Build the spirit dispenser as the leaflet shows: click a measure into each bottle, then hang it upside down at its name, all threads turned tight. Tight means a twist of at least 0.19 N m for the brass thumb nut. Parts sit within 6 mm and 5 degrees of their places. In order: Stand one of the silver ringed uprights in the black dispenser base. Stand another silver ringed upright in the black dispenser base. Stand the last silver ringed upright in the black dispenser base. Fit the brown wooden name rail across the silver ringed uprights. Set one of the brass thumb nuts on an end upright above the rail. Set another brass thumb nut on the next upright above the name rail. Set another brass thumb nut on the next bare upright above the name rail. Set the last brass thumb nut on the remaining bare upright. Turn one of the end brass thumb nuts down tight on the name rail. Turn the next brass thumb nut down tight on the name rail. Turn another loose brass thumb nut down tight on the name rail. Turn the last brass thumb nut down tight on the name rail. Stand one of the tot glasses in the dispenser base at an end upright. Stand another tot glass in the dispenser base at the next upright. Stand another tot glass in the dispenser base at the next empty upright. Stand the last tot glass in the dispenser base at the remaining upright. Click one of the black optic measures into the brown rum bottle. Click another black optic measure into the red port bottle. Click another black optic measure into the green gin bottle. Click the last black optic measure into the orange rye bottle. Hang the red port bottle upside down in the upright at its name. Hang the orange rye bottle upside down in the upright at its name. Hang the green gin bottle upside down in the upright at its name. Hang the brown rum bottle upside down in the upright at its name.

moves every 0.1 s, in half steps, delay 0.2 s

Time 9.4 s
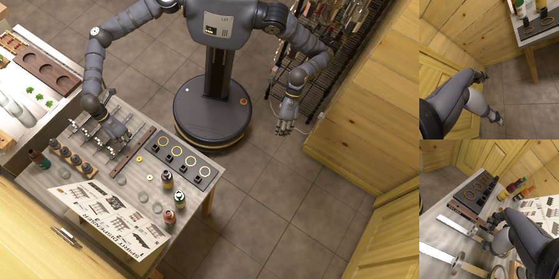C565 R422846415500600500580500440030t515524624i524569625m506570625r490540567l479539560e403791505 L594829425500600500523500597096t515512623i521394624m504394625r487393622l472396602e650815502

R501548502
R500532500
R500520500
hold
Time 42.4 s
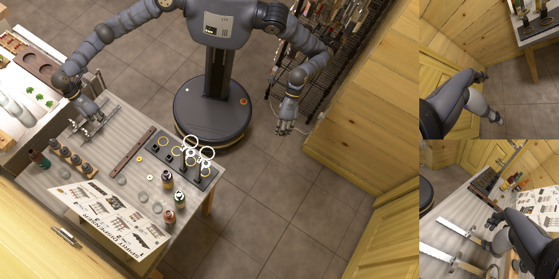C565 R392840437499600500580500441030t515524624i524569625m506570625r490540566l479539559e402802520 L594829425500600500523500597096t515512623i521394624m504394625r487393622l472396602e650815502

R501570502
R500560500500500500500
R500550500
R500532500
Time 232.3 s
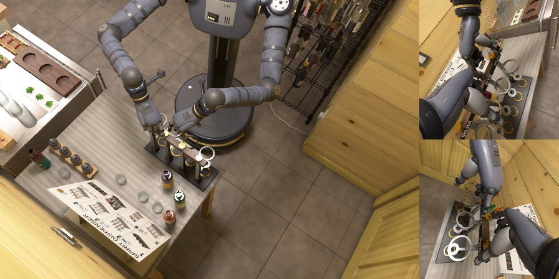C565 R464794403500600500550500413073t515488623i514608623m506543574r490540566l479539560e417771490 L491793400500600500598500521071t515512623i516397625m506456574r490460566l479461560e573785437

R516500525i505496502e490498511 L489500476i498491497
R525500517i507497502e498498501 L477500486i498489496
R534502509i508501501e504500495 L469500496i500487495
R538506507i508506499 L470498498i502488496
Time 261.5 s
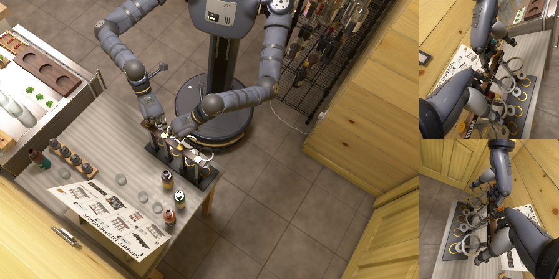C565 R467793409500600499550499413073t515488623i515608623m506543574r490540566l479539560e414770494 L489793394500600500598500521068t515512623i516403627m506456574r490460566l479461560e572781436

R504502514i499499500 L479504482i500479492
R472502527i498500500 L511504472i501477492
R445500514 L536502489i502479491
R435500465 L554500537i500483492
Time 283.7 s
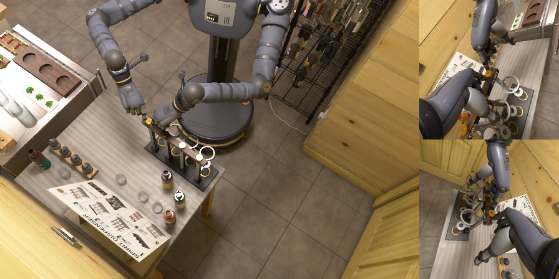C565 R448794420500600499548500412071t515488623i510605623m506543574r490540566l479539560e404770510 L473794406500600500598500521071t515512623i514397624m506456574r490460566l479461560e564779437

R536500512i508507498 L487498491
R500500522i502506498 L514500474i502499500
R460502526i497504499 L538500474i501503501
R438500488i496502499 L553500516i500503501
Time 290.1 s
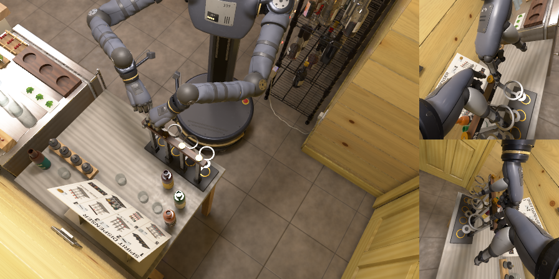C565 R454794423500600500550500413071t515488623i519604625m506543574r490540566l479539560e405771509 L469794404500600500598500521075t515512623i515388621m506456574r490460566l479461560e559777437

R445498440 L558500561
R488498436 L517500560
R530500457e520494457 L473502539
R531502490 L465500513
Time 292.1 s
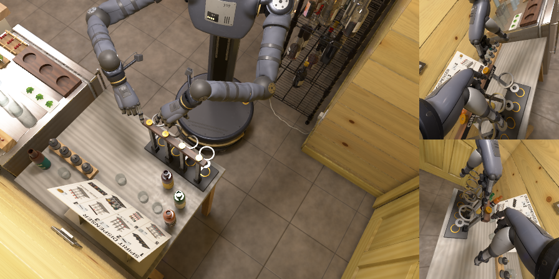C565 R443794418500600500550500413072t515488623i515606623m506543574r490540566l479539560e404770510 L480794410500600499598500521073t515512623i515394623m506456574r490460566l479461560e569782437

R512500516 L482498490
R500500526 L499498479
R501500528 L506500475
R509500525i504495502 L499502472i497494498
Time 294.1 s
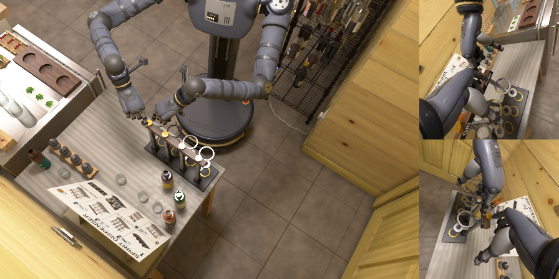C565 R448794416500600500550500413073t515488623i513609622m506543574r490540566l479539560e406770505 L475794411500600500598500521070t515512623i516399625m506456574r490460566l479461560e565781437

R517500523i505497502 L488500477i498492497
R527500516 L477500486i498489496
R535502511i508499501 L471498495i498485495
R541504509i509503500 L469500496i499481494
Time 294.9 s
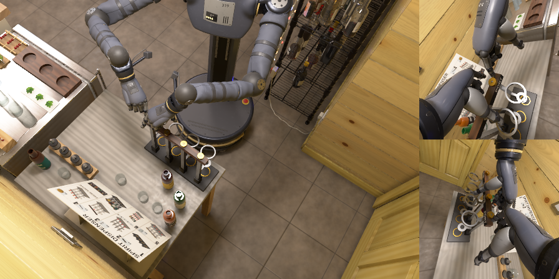C565 R450793423500600498546498411069t515488623i511601624m506543574r490540566l479539560e404770510 L468794404501600500598499520075t515512623i514388621m506456574r490460566l479461560e559777437

R446496442i497500500 L565498558
R458500456i494499500 L532502551i500502501
R480502484 L506502520
R494502499i497499500
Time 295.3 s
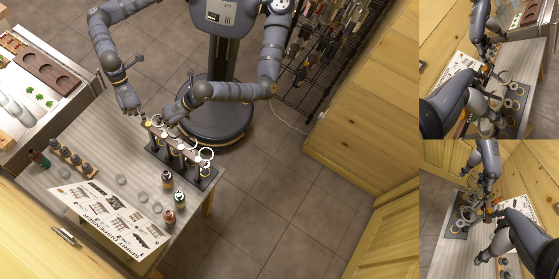C565 R443794418500600500550500413072t515488623i520606624m506543574r490540566l479539560e404770510 L482794409500600500598501521073t515512623i515394623m506456574r490460566l479461560e570782436

hold
hold
R503500501
hold
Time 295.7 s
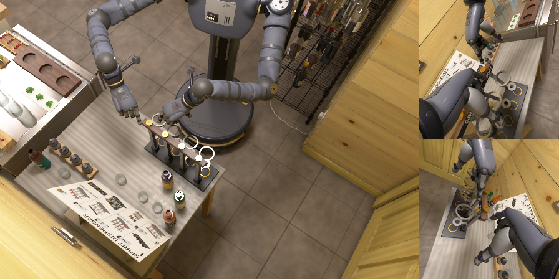C565 R442794417500600500550500413071t515488623i516604624m506543574r490540566l479539560e405770509 L482794410500600500598500521072t515512623i515395624m506456574r490460566l479461560e571783437

R502500499
L498500501
hold
hold
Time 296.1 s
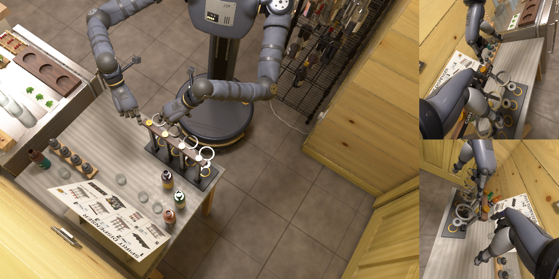C565 R442794417500600500550500413071t515488623i516604624m506543574r490540566l479539560e405770509 L481794410500600500598500521072t515512623i515395624m506456574r490460566l479461560e571783437

R523500488e506494484 L476500515
R543500478 L456500523
R534500490 L465500508
R515500512 L487500487
R502500525 L500500478
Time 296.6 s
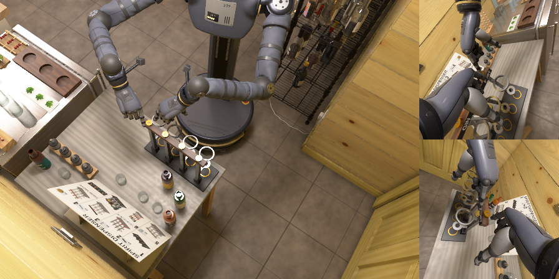C565 R447794415500600500550500413071t515488623i516604624m506543574r490540566l479539560e406769505 L476794413500600500598500521072t515512623i515395624m506456574r490460566l479461560e567783437

R499500529 L504500473i498496498
R506502527 L500500469i497494498
R517504523i506496502 L491500470i494492497
R522508512i505496502 L480500484i496491496
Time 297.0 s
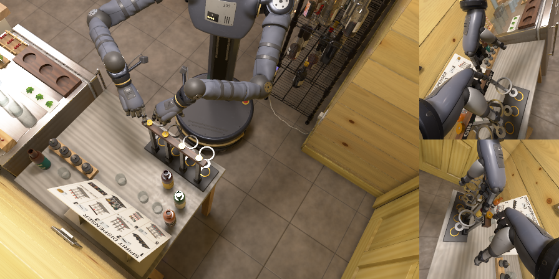C565 R447793418500600499549499413073t515488623i511609622m506543574r490540566l479539560e405770508 L475794410500600500598500519070t515512623i520400626m506456574r490460566l479461560e565781437

R523510507 L473502491i496489496
R523508507 L469502492i496485494
R515504509i500503499 L473504487i497481493
R486502523i499504499 L498504475i499479492
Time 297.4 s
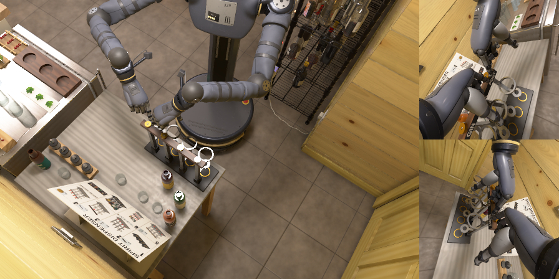C565 R452793422500600499550499413070t515488623i517602625m506543574r490540566l479539560e405770509 L472793406500600500598500520067t515512623i515405627m506456574r490460566l479461560e561778437

R456502528i498504498 L529504475i501479492
R438500485 L552500514i500483493
R440500439 L559502560i501495498
R470500441 L540504555i502506503
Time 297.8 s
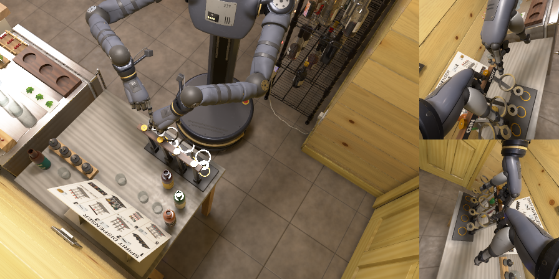C565 R450794426500600500550500413071t515488623i516604624m506543574r490540566l479539560e403770513 L473794402500600500598500521074t515512623i513391622m506456574r490460566l479461560e562777437

R499500465 L512504533i502510505
R513502483 L490502521
R517504494 L475502513
R527504509 L465500494
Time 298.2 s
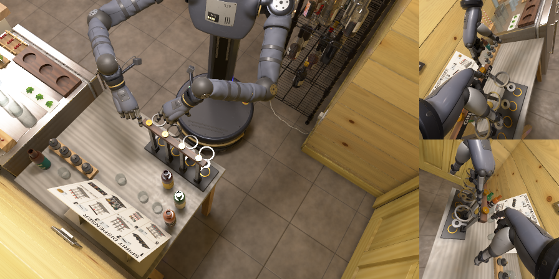C565 R443794415500600500550500413072t515488623i515605623m506543574r490540566l479539560e406770507 L481794412500600500598500521074t515512623i515391622m506456574r490460566l479461560e570784437

R530502521 L466498477
R521502525 L477496475
R512504523 L489500479i498495498
R510504515i506498502 Li497489496
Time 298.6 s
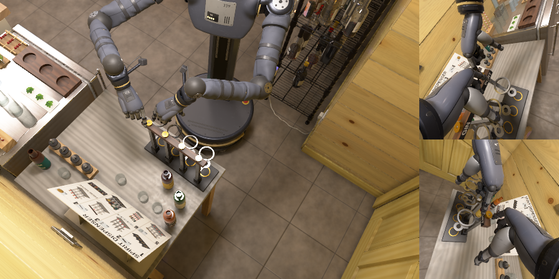C565 R447795416500600500549500413072t515488623i512606623m506543574r490540566l479539560e406771507 L474794411500600500598500520070t515512623i517399626m506456574r490460566l479461560e564782437

Ri508496503 Li496484495
Ri509493504 Li495481494
Ri510492504 L501504490i494479493
Ri511492504 Li493478491
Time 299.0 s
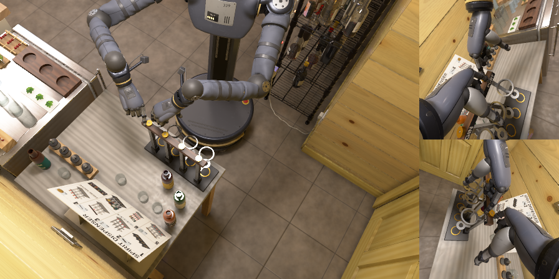C565 R447795419499600500547500412074t515488623i510610621m506543574r490540566l479539560e405771509 L473793410500600500598500519066t515512623i520407627m506456574r490460566l479461560e563780437

R513500509i512491504 L497502488i492477490
R515502512i512490505 L494502483i491476489
R516502518i513489505 L493502478i490475489
R518502524i514486506 L493502474i489475489
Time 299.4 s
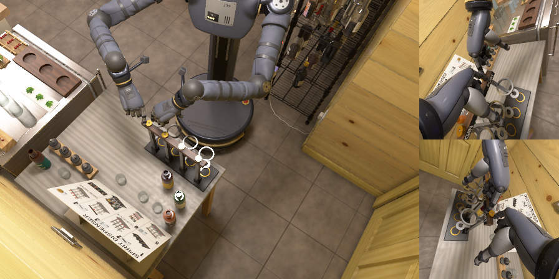C565 R447795419499600500546500411074t515488623i510610621m506543574r490540566l479539560e405771509 L473794409500600501598500518067t515512623i521405626m506456574r490460566l479461560e563780437

R516500525i515482507e493494512 L494504473i487474490
R518502521i516478508 Li485474490
Ri517476509 L498504478i483473490
Li482471488
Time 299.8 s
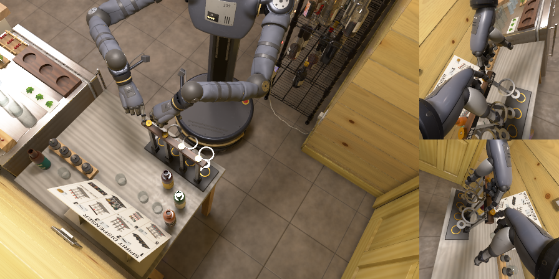C565 R447795421499600500544500410076t515488623i510615619m506543574r490540566l479539560e404770511 L472793408500600501599500516065t515512623i523410626m506456574r490460566l479461560e562779437

Ri518477508 Li481472487
Ri519477508 Li481471486
Li481470486
R519502507i520478508 L500504486i481470488
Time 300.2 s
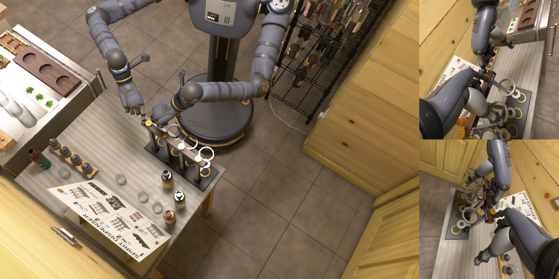C565 R447795421499600499543500410076t515488623i510613620m506543574r490540566l479539560e404770511 L472793408500600501599500516064t515512623i520411627m506456574r490460566l479461560e562779437

R517502501i521478508 L504504491i480471488
R516502495 L508504497
R512502490 L513504501i484473485
R505504490 L513502506
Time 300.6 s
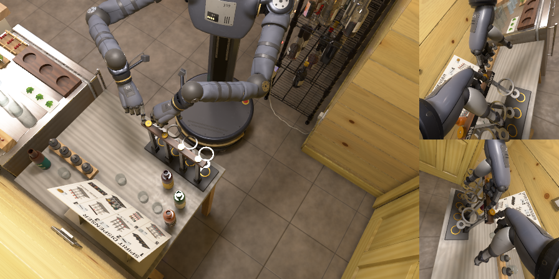C565 R447795420499600499544499410074t515488623i510609621m506543574r490540566l479539560e404770510 L473794409500600501599500517066t515512623i513407626m506456574r490460566l479461560e562780437

R497506492 L516498506i487478486
R492506495i511491501 L518492505i488479486e523500495
R490496499i507493501 L517482504i489482487
R492480503i503494501 L512470504i491487490
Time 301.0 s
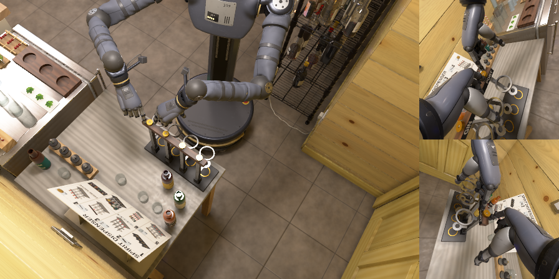C565 R445793417500600498547498412068t515488623i524598627m506543574r490540566l479539560e405770508 L477795410501600500598499519071t515512623i510396623m506456574r490460566l479461560e566782437

R493466500i493508499 L508464505i497499498
R496470500i489513497 L504470502i504510506
R497480499i489512497 L503480501i505512507
R500492500i492507497 Li505508505
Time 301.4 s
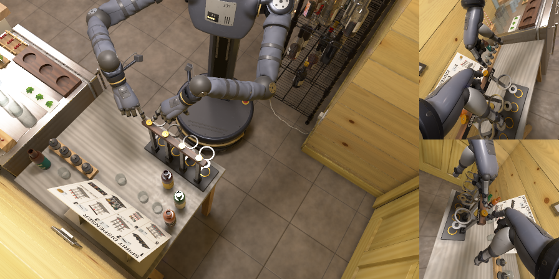C565 R444790417500600500550500413065t515488623i529593627m506543574r490540566l479539560e405768507 L479789411500600500598500521079t515512623i509381617m506456574r490460566l479461560e569780436

Ri495503499 L500498500
Li501502501
hold
hold
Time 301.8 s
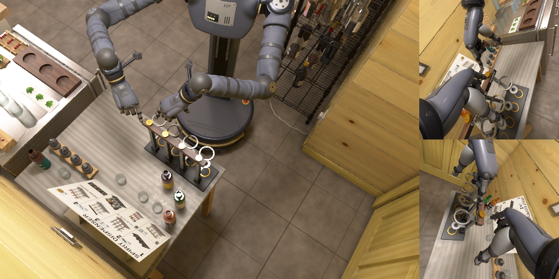C565 R443787416500600500550500413071t515488623i517604625m506543574r490540566l479539560e405767506 L480787411500600500598500521072t515512623i515394624m506456574r490460566l479461560e568779435

hold
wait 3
R499498498
hold
R500500500
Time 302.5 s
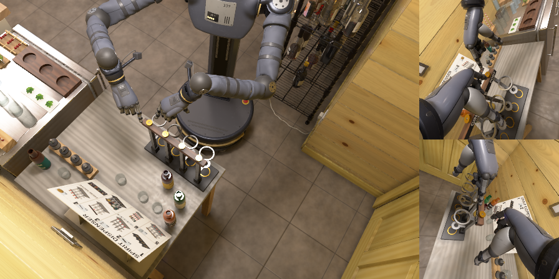C565 R443787417500600500550500413072t515488623i516605624m506543574r490540566l479539560e405767506 L480787411500600500598500521072t515512623i515394624m506456574r490460566l479461560e568779435

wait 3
Ri502500500m500500508
Ri505500500m499506528
Ri507501501m499532546
Ri506501500m500556541
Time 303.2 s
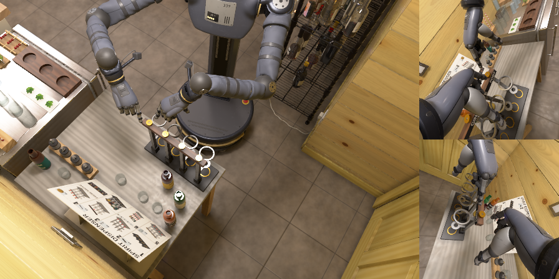C565 R443787416500600500550500413071t515488623i516605624m506543576r490540566l479539560e405767506 L480787411500600500598500521072t515512623i515394624m506456574r490460566l479461560e568779435

Rm501554522
Rm502534504
Rm501514499
hold
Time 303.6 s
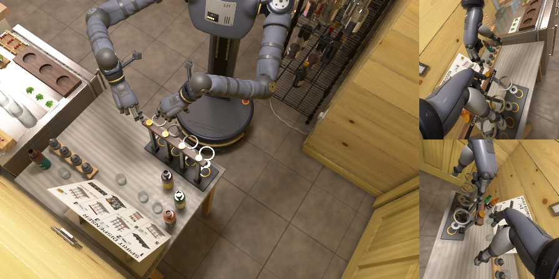C565 R443787416500600500550500413095t515488623i523604625m505592626r490540566l479539560e405767506 L480787411500600500598500521072t515512623i515394624m506456574r490460566l479461560e568779435

R496504500501502497500t500506501i500495500m500492500 L506500501
R483514499500510493500t500512501i500490500m500487500 L520504502500496500500
R466532498499520484500t500514501m500488500 L544510503498492501500
R447556496499534472500t500513500i501495498m500488500 L571518504498488501500
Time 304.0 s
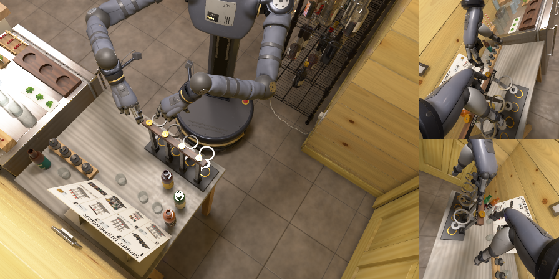C565 R443787416501600500549500413096t515489623i523601626m506604625r490540566l479539560e405767506 L480787411500600500598500521072t515512623i515394624m506456574r490460566l479461560e569779435

R437574495501544464500t499512500i501493499m500488500 L590526504497484502500
R436584496503546460500t499506500i500490500m500495500 L598534504496484505500
R438590496504548457500t500505500i500495500m500495500 L598540502496484505500
R443592496504550457500t501500500i499500500m500499500e500536540 L598546497498482504500
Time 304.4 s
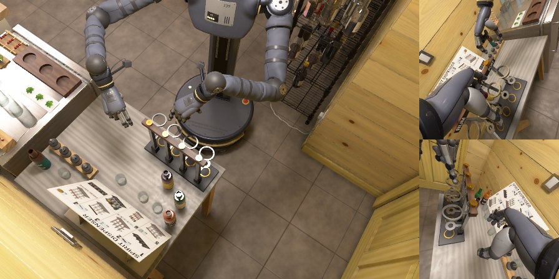C565 R433799415520598498526492404068t515506624i524590625m506587625r490540566l479539560e403773515 L494791412499600498595502530072t515512623i515394624m506456574r490460566l479461560e582786437

R445592495502548458500t500506500i500499500m500496500r500500499l500500499e503534531 L594550495498480504500
R444590493502544458500t500501500m500499500r499500500l500500499 L591554494499478503500
R449578494502538463500t500506500i500496500m500497500 L589558491500474500500
R463556495502526473500t500499500i500498500m500501500r500500501l500500501 L584562487502472499500
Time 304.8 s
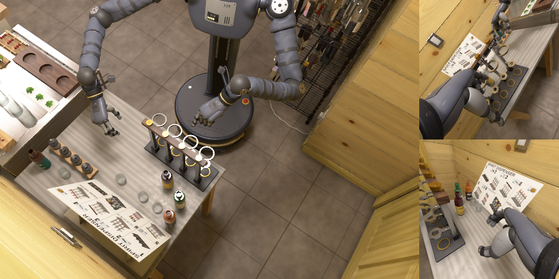C565 R421819414548587488487493401059t515510624i523585625m506583625r490540566l479539560e403782523 L516801411495600495590507543072t515512623i515394624m506456574r490460566l479461560e605795444

R478534495502516485500m500501500 L582564483503470501500
R491514496 L581566482504470500500
R497502499500502500500 L580568480505468497500
L577570479507468496500
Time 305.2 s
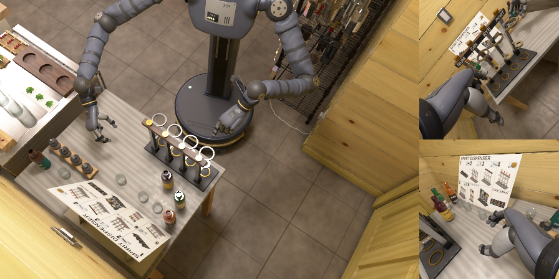C565 R413831412563574477465500406055t515512624i524582625m506582625r490540566l479539560e406789524 L535814408496600495579507561072t515512623i515394624m506456574r490460566l479461560e623800456

L574570479505470497500
L572566475505474497500
L564558478503480498500
L547542484501486497500
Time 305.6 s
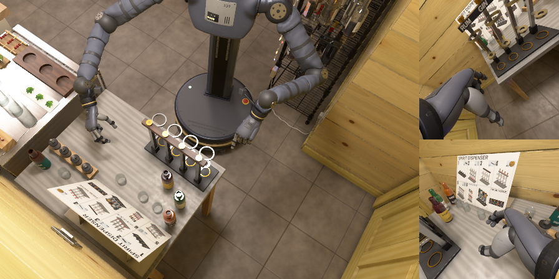C565 R412832412563574476465500406056t515511624i524582625m506582625r490540567l479539560e406789524 L552830404498600499562502578072t515512623i515394624m506456574r490460566l479461560e633801467

L528526492501492497500
hold
L502502499
hold
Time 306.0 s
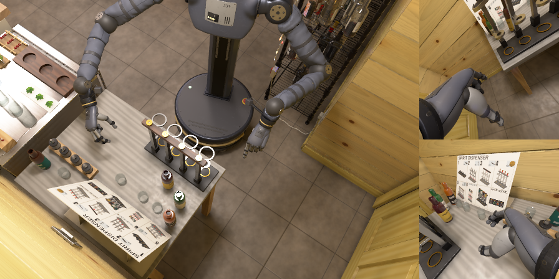C565 R412831412562574476465500406056t515511624i524582625m506582625r490540567l479539560e406789524 L563840400500600500553500585072t515512623i515394624m506456574r490460566l479461560e637801472

hold
B502500503
B512500512
B526501527
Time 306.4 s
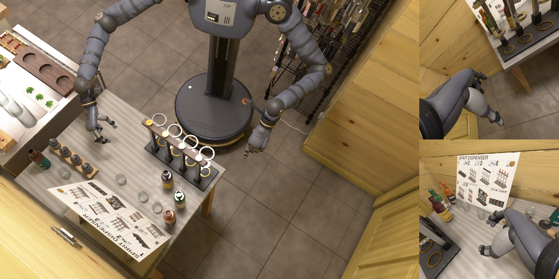C565 R412831412562574476465500406056t515511624i524582625m506582625r490540567l479539560e406789524 L564840400500600500553499585072t515512623i515394624m506456574r490460566l479461560e637801472

R502506492 L501504494 B540501542
B550502551
R504504491 B556503556
R503500498500498500500 B556503557
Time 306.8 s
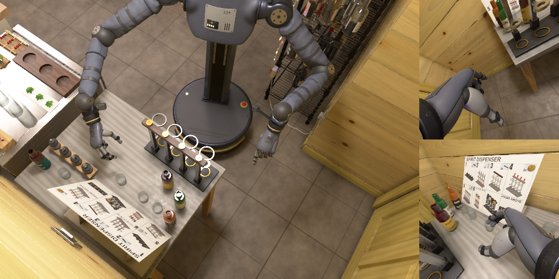C565 R422831388564574482474500404056t515511624i524582625m506582625r490540567l479539560e406789504 L574839391500600500545500590072t515512623i515394624m506456574r490460566l479461560e640801470

B551502551
B542502542
B529501530
B514501514
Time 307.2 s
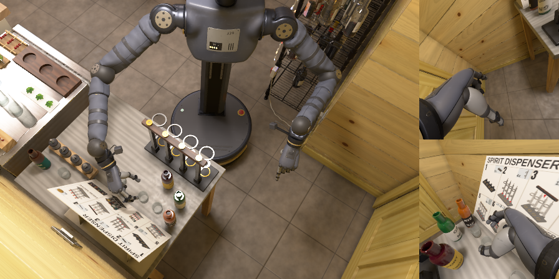C565 R446832347567574494491500400056t515511624i524582625m506582625r490540567l479539560e410789459 L594840376500600501529499596072t515512623i515394624m506456574r490460566l479461560e646801465

R494494509 L497496507
R494494509499502498500
L498496504
R502500499
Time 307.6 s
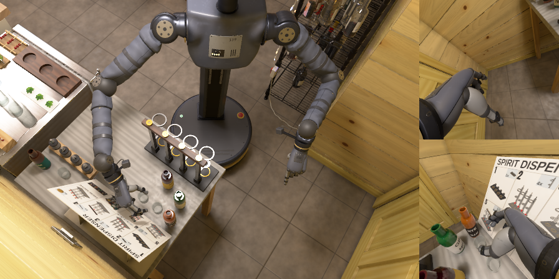C565 R451832339567574497495500400056t515511624i524582625m506582625r490540567l479539560e413789444 L599840373500600501525499597072t515512623i515394624m506456574r490460566l479461560e649801463

hold
hold
hold
hold
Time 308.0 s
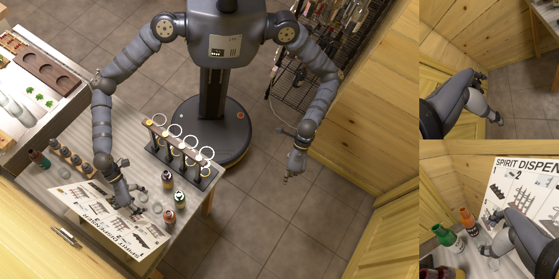C565 R452832339567574496494500400056t515511624i524582625m506582625r490540567l479539560e412789445 L599840373500600501525499597072t515512623i515394624m506456574r490460566l479461560e648801464

hold
R499510498
R497522499
R496534498
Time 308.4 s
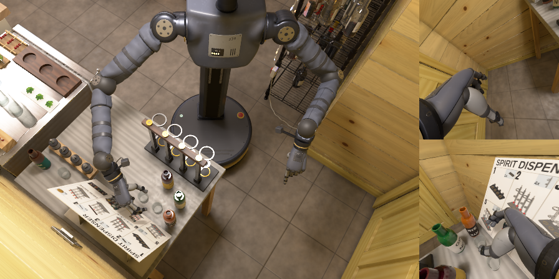C565 R451832339567574496494500400056t515511624i524582625m506582625r490540567l479539560e412789444 L599840373500600500525499597072t515512623i515394624m506456574r490460566l479461560e648801464

R495540496
R495534496499502503500
R499524498
R500514500
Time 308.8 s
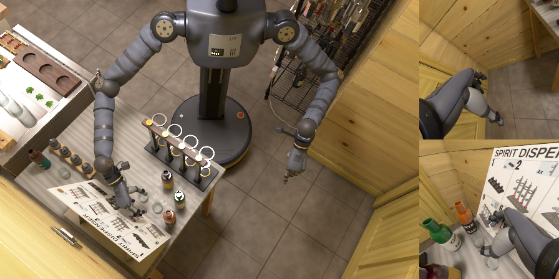C565 R450839339567574496494500400056t515511624i524582625m506582625r490540567l479539560e415792444 L599840373500600500525499597072t515512623i515394624m506456574r490460566l479461560e648801464

hold
hold
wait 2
R507508500
R516518499499500498500
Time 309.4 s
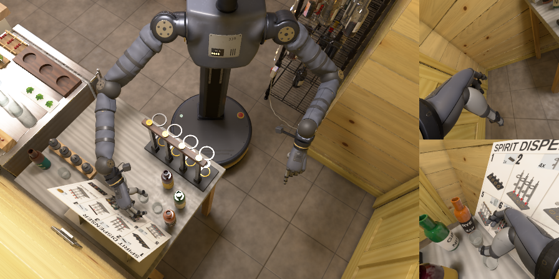C565 R450842338566575495493500400056t515511624i524582625m506582625r490540567l479539560e416793443 L599840373500600501525499597072t515512623i515394624m506456574r490460566l479461560e648801464

R528532496
R537542495
R538542497
R534536497
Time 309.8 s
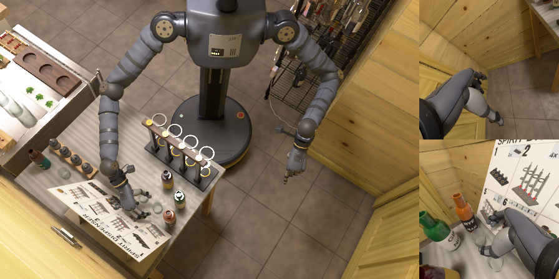C565 R455847338567574495494499400056t515511624i524582625m506582625r490540567l479539560e419796443 L599840373500600500525499597072t515512623i515394624m506456574r490460566l479461560e648801464

R523526499
R513516501
R504506500
hold
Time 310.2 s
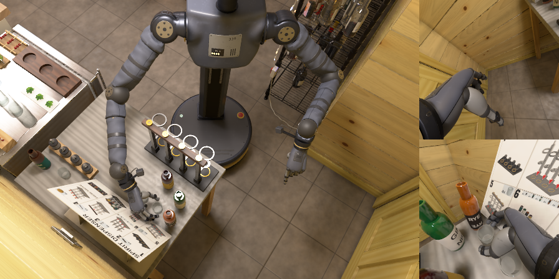C565 R461854338567574495494499400056t515511624i524582625m506582625r490540567l479539560e423800441 L599840373500600501525499597072t515512623i515394624m506456574r490460566l479461560e648801464

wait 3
Rt500505500i500495500m500495500
hold
Rt500505500i500495500m500495500
Rt500504500i500495500m500495500
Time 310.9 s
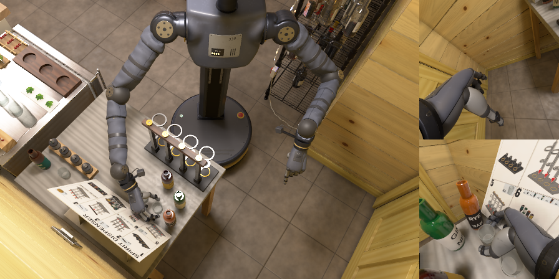C565 R462855337567574495493499400054t515512624i524581625m506582625r490540567l479539560e424800441 L599840373500600501525499597072t515512623i515394624m506456574r490460566l479461560e648801464

Rt500504500i500495500m500495500
Rt500504500i500495500m500495500
Rt500504500i500495500m500495500
Rt500499500i500499500m500495500
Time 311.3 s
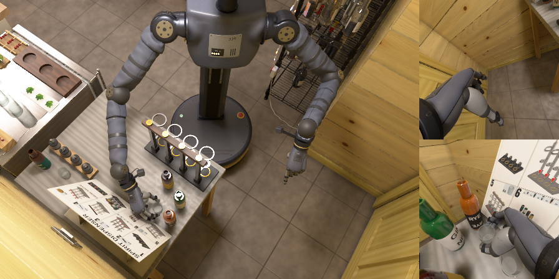C565 R462854337567574495493499400042t515518624i524574625m506575625r490540567l479539560e424800441 L599840373500600501525499597072t515512623i515394624m506456574r490460566l479461560e648801464

Rt500505499i500498499m500498499r500500499l500500499
Rt501513497i499494498m500496498r500500497l501500498
Rt501522495i499491498m500493497l501500497
Ri499491498m500492497r500500497
